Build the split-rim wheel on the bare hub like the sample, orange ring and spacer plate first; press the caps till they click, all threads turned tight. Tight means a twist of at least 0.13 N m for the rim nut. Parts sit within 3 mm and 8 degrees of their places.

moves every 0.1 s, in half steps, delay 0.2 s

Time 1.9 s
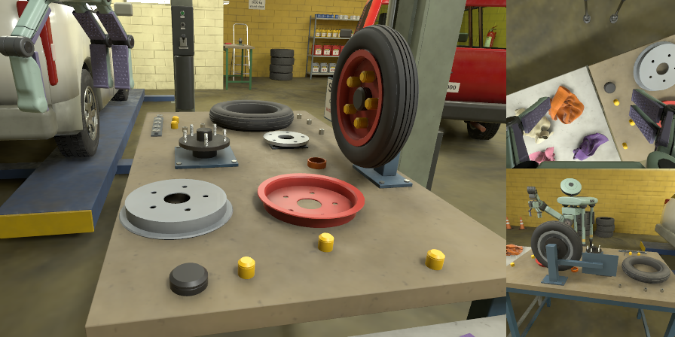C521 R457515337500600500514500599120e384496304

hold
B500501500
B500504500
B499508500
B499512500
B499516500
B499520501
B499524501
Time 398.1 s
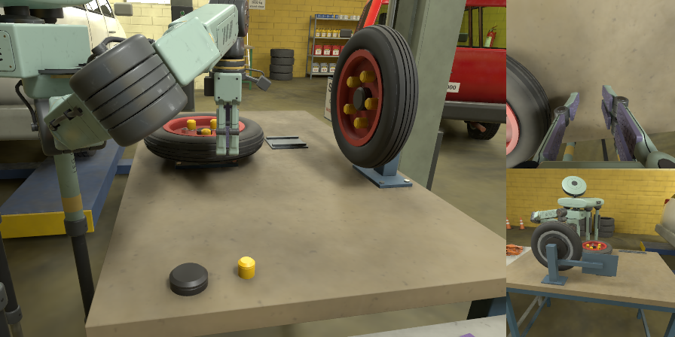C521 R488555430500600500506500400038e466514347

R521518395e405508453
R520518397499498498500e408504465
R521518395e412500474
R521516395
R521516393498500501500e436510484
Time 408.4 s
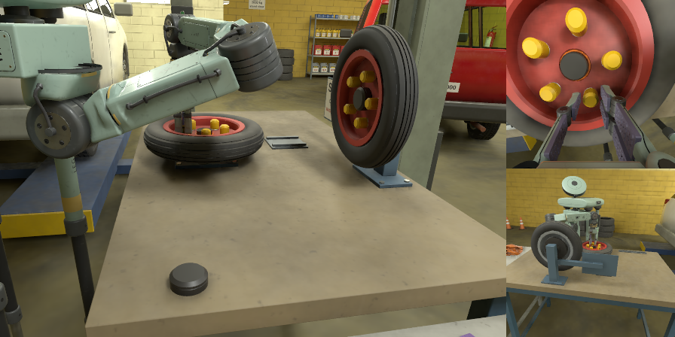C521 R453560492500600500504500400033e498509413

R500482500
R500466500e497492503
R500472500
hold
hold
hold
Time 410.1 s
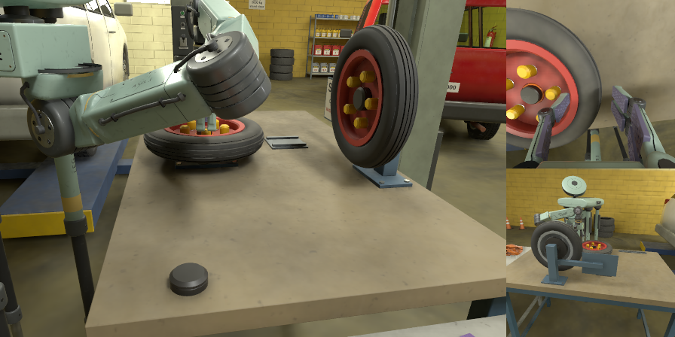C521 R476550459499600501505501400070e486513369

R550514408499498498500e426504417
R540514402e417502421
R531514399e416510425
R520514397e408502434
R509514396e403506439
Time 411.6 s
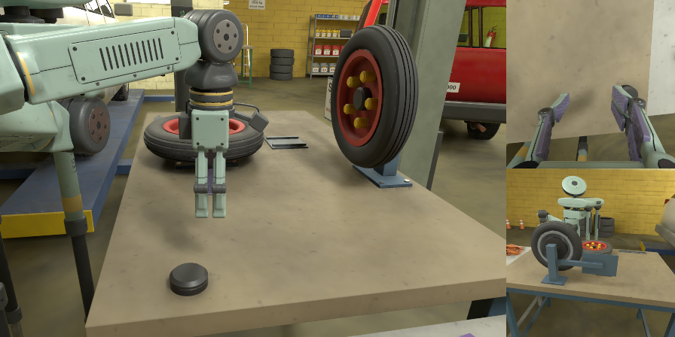C521 R483562375500600501506501400070e405518329

R487540435e446500508
R493534467e474506503
R499522488e489508499
R499510496
R500502500500498500500
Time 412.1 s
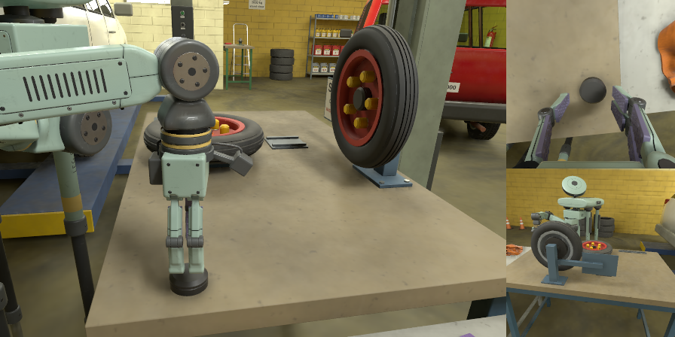C521 R479571358499600501507501400070e394521330

hold
hold
hold
R498514501498502499500
R496526501
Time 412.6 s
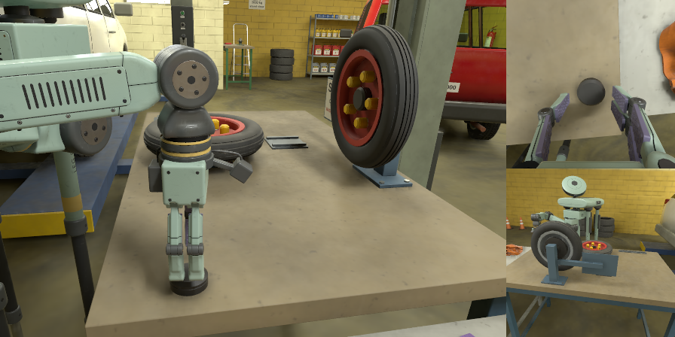C521 R479572358499600501507501400070e394522330

R498526499
R500522500
R500518500
R500516500
R500510500
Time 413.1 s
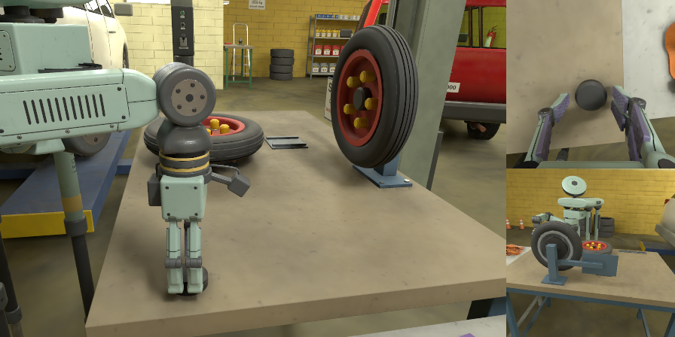C521 R478578358500600500507500400070e393524330

hold
hold
hold
R500500500500500500473
hold
hold
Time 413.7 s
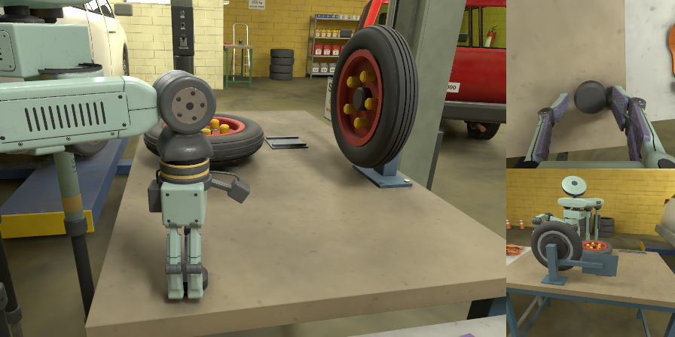C521 R478580358500600500507500400070e393525329

hold
hold
hold
hold
hold
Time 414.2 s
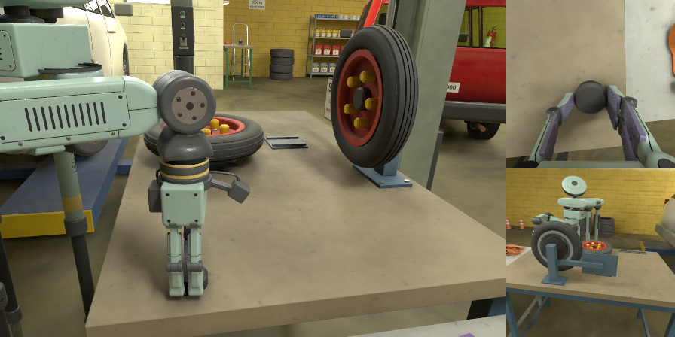C521 R478580358500600500507500400055e393525329

hold
hold
R501476512
R503454528
R506448554500498500500
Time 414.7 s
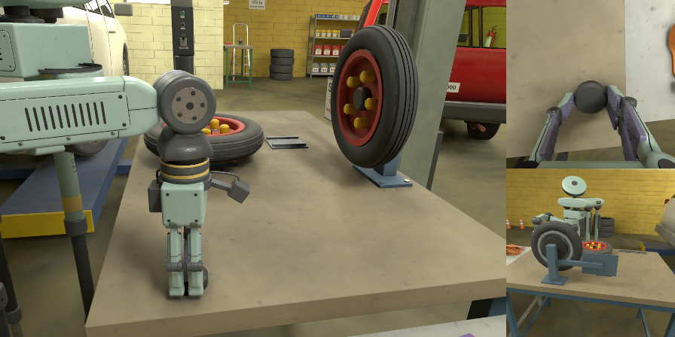C521 R478579358500600500507500400054e393525329

R509452578
R512460592500496500500
R512468598
R513474600502498501500
R513478602502498501500
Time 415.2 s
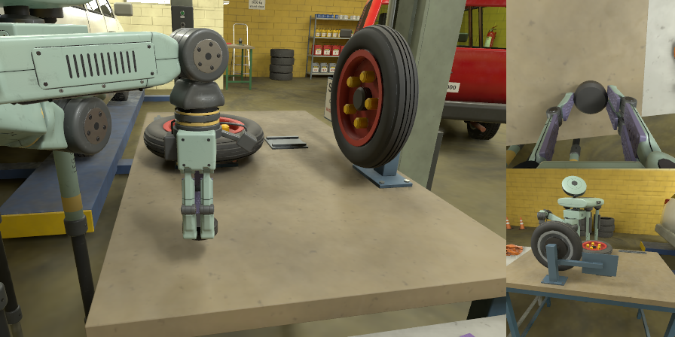C521 R481567377501600498509498400054e402515330

R513480600502496499500e593488506
R513478602e604498509
R513478600502498499500e612502517
R508478599502498501500e609494528
R504478598e609496537
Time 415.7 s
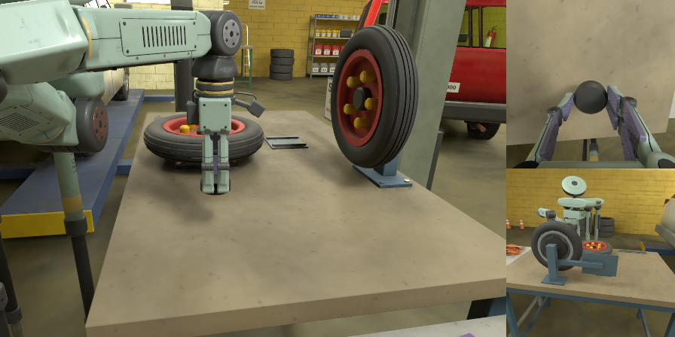C521 R484560404500600499511499401054e426507333

R500478601502498499500e606490548
R497480602500496500500e606492556
R492478600e606500563
R487478599502498499500e596498571
R483478598502496499500e587494578
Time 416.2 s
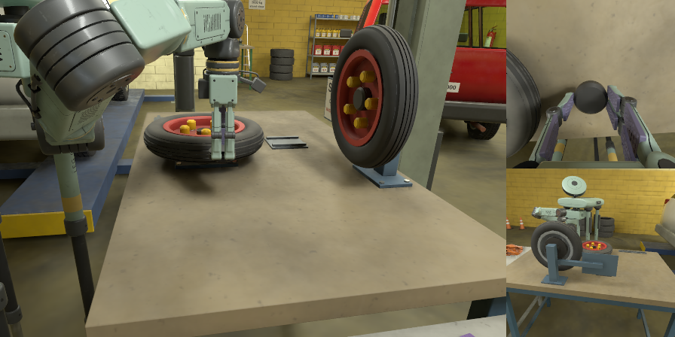C521 R484554432500600499514499401054e456505345

R479478597e579490584
R474478596502498499500e572494590
R472480597e565494596
R472478595502498499500e559498602
R472478595500496500500e552496606
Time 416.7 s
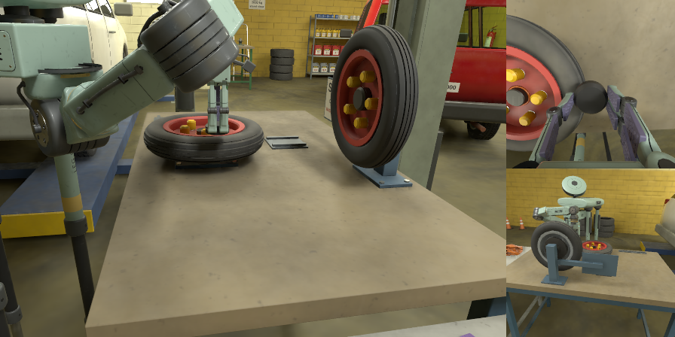C521 R478548459500600499516499401054e480503368

R472482595e536490604
R471490599502498499500e535502613
R470502597502498499500e527506607
R475528585502496499500e516504589
R478548572e518524576
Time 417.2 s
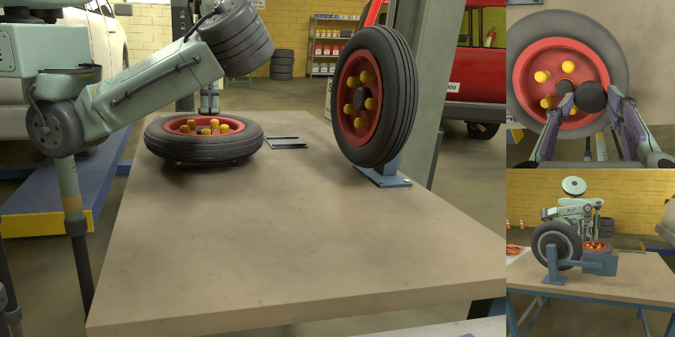C521 R470544486500600499518499402054e493501398

R487554543502498501500e524546550
R496548518e520542520
R501530504e511524503
R500512500e502506499
Re500502500
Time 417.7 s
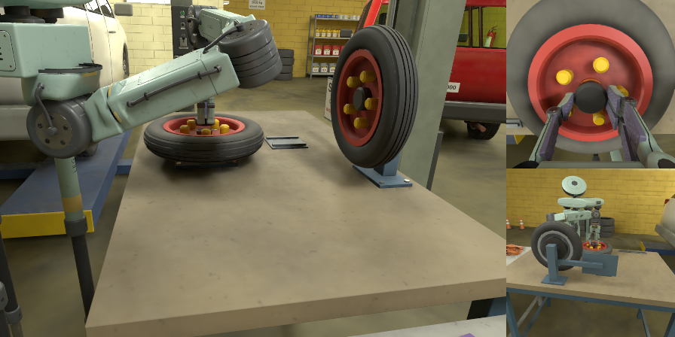C521 R466555499500600500520500402054e498508416

hold
hold
R499504498500498500500
R498510499
R498514499
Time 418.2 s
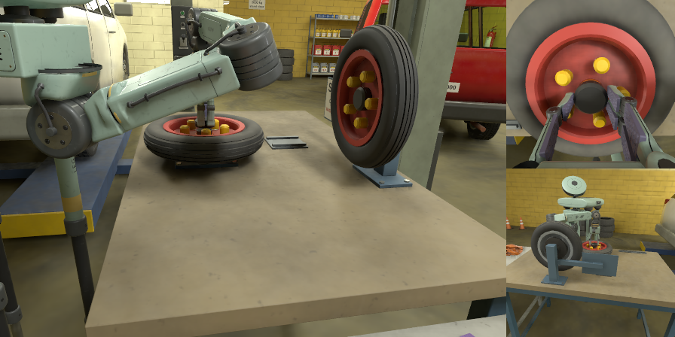C521 R466556499500600500520500402054e498509416

R498514501
R500514500
R500514500
R500512500
R500508500
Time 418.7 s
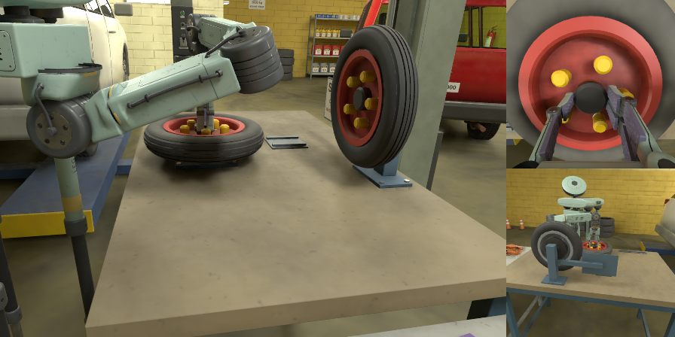C521 R466560499500600500521500402054e499511415

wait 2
R500508500
R500514500
R500518500
R502522499
R502524499
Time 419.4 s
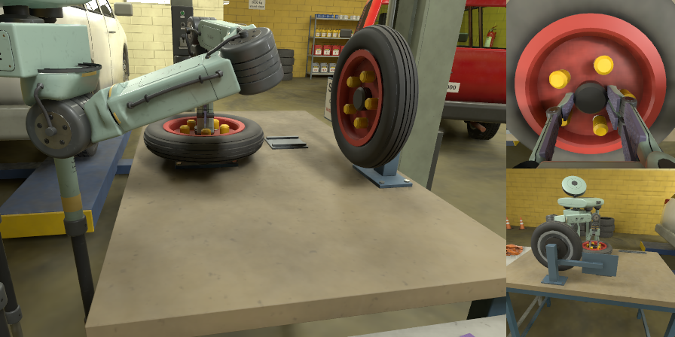C521 R466561499500600500521500402054e499511415

R502528499
hold
hold
hold
R500516500
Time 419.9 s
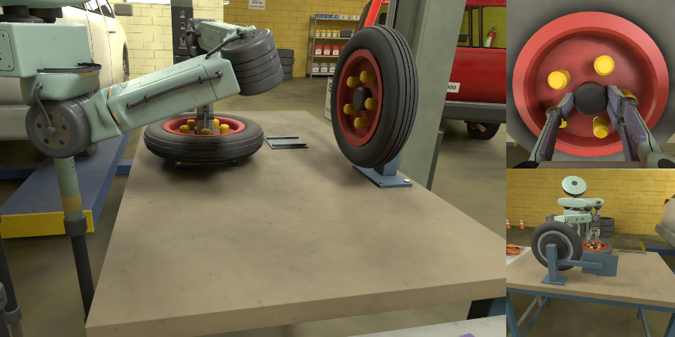C521 R466562499500600500521500402055e499512415

R500510500
R500504500
R500498500
hold
R500496500
hold
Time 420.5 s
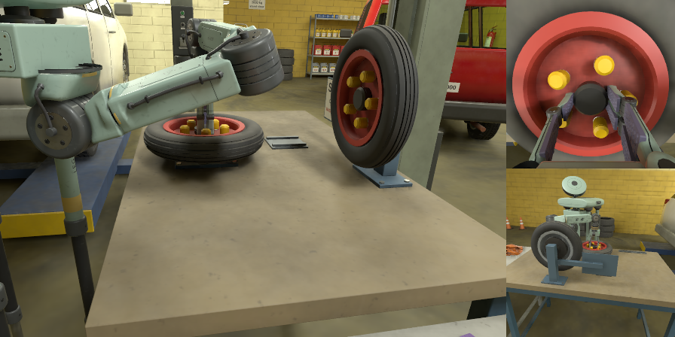C521 R466562499500600500521500402054e499511415

hold
R500496500500500500510
R500496500500500500505
hold
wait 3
R499474498
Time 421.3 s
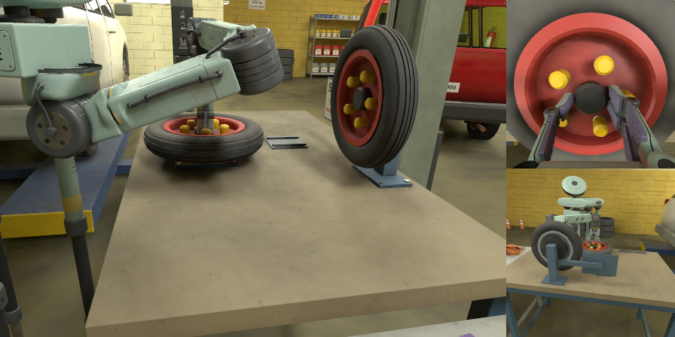C521 R466562499500600500521500402059e499511415

R500446500
R494430502e488472509
R486430502e487472514
R472436503e484466519
R458438505e482462524
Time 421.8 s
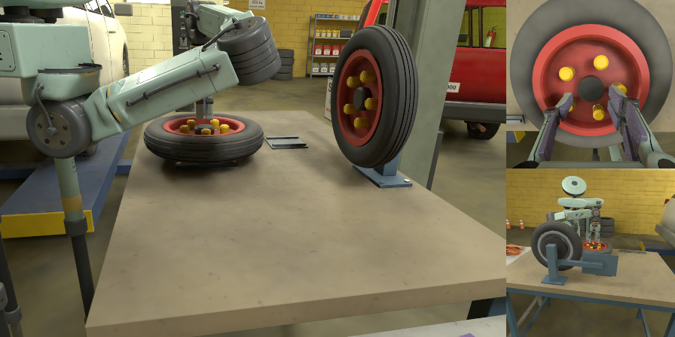C521 R465550499500600500521500402059e497507416

R452444507e480464526
R450448507e479466529
R450452507e484476533
R456458506e494498541
R474474505e500508531
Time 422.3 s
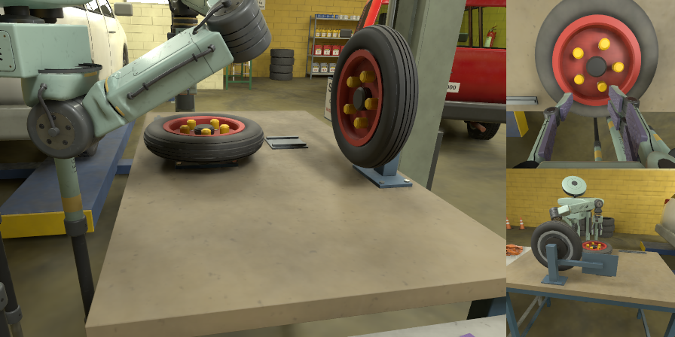C521 R453534500500600500521500402059e493497421

hold
hold
hold
hold
hold
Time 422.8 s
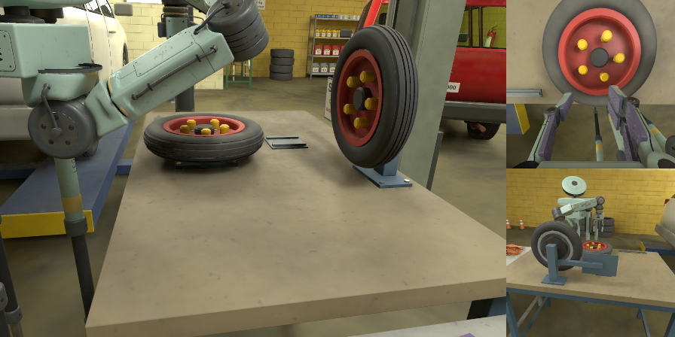C521 R449529501500600500521500402059e492497427

hold
hold
hold
hold
hold
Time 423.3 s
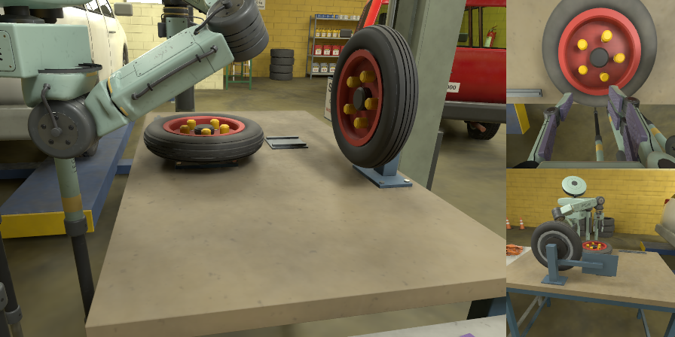C521 R449529501500600500521500402059e492497427

done
